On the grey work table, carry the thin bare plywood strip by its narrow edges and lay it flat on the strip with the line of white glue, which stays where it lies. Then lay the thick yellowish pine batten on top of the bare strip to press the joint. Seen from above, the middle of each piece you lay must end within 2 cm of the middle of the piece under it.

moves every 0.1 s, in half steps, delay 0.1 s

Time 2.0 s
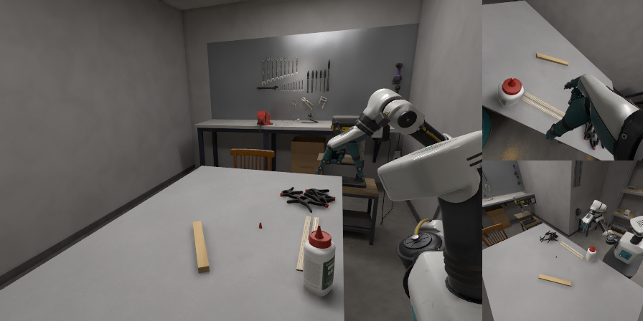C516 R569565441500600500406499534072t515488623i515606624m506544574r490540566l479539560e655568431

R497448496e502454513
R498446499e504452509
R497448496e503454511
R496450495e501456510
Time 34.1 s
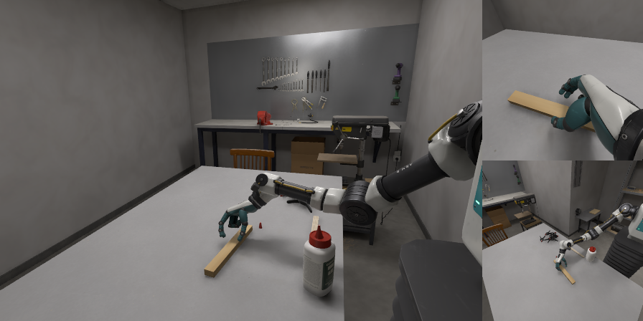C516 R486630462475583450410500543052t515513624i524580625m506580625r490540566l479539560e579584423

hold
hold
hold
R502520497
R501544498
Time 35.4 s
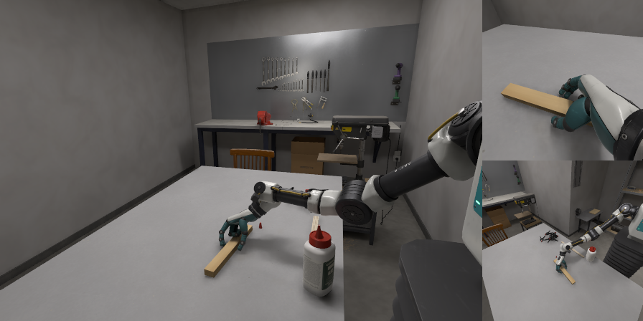C516 R485639462475583450410500543049t515514624i524579625m506578625r490540566l479539560e576583422

Rt500511500i500490500m500493500
Rt500499500i499500500m501500500
Rt501510498i499496499m500495498r500500499l500501499
Rt502522493i499490497m500489496r500500497l500500498
Rt503531489i499485495m499485494l501500497
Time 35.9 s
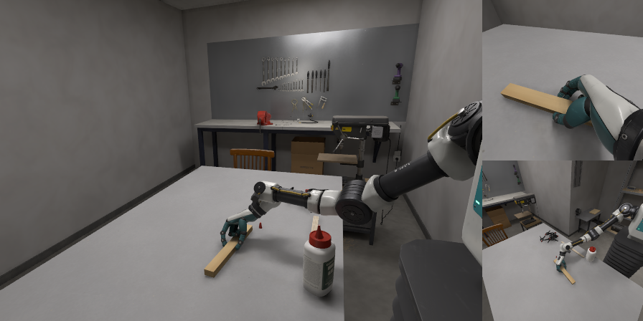C516 R485639462476583450410500543032t515523625i523569626m506569625r490540566l479539559e576583422

Rr500500497l501500497
R501494498t502530489i498484495m499484494r500500497
R501490498r500500497l500500498
R501482498r500500497l500500498
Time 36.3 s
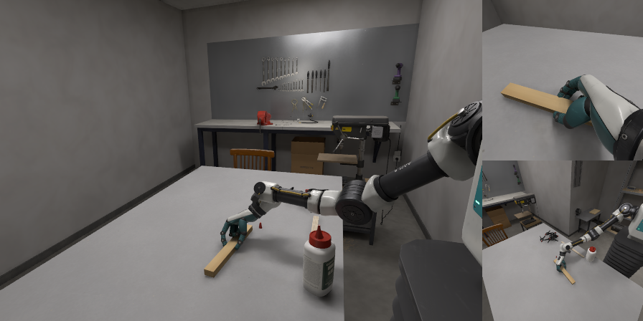C516 R485640462476583450410500543029t515525624i524569625m506569625r490540562l479539556e576583422

R502472497
R502452497t503530490r500501497l500501498
R502438497
R501452498
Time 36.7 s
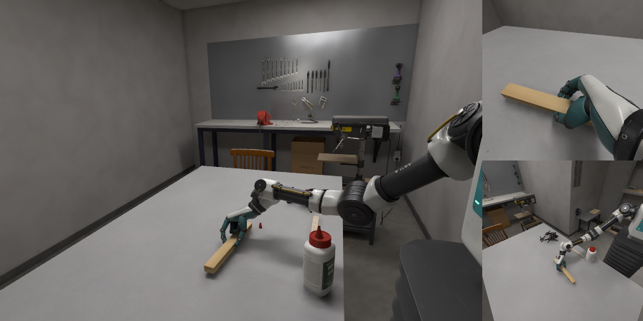C516 R485635462476583450410500543029t515524624i524568625m506569625r490540559l479540553e578584423

R502480497r500501499l500501499
hold
hold
R522492501500498500500r499501499l500501499
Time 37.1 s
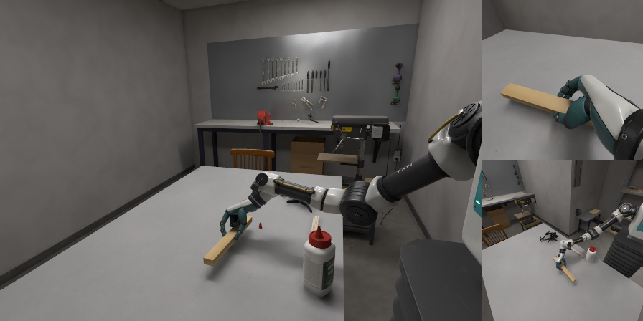C516 R485630462476583450410500544029t515524624i524568625m506569625r490541557l478541552e580584423

R545490505
R579490510500496500500
R597488511
R610486513500494500500
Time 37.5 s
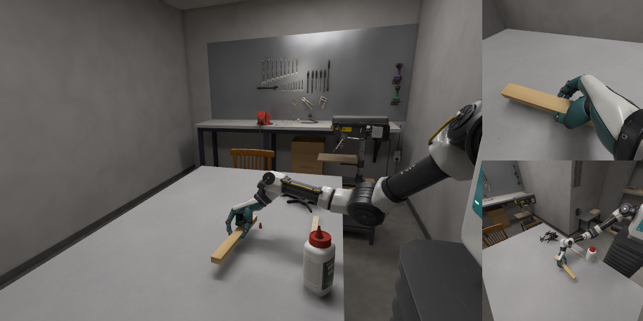C516 R493629463476583449409500542029t515524624i524568625m506568625r490542556l478542551e588586426

R609486510500494500500
R606486511500494500500
R606488511498494499500
R606490511
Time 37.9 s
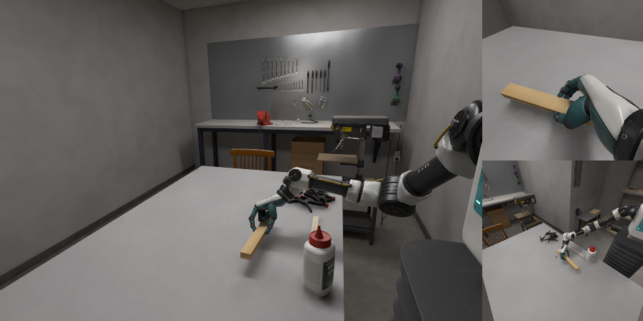C516 R515627466478583449408500539029t515524624i524568625m506568625r490542556l478542551e613583434

R606496511498494499500
R608500512500494500500
R607502514499494502500
R602504513500496500500
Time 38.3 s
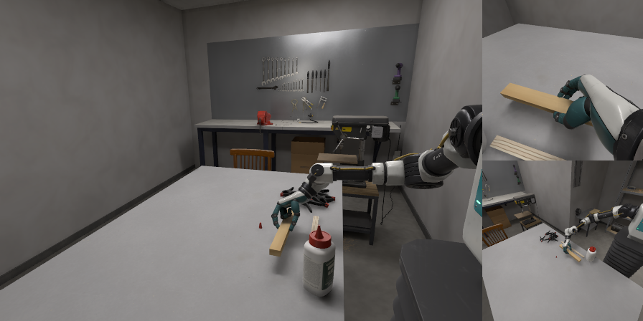C516 R537627468480583448407500536029t515524624i524568625m506568625r490542556l478542551e634566443

R594504511498496499500
R578514509498496499500
R562526507
R540532502500498500500
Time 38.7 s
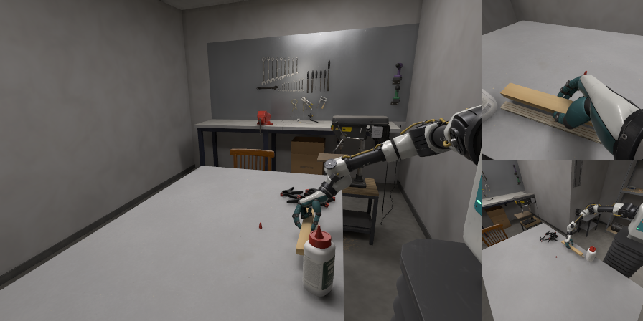C516 R556629471482583447406500533029t515524624i524568625m506568625r490542556l478542551e640544450

R519530499500498500500
R504522497
R497514496
hold
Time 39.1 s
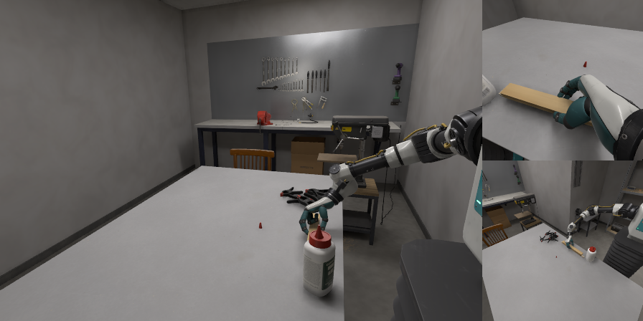C516 R561636472482583447405500532029t515524624i524568625m506568625r490542556l478542551e641550448

hold
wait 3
Rt504530489i498484496r500501500
R499498497
hold
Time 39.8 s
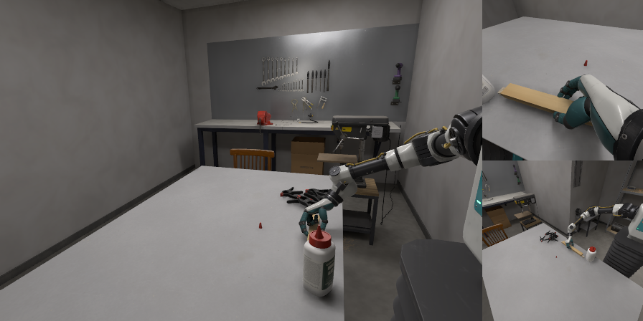C516 R561637472482583447405500532029t515524624i524568625m506568625r490542556l478542551e642552447

hold
Rt503527491i498486496m499486495
Rt501513497i499493498m500493498
Rt500499500i500501500m500501500
Rt500498500i500503500m500503500
Rt500496500i500504500m500504500
Rt500492500i500508500m500508500r500498502l500499501
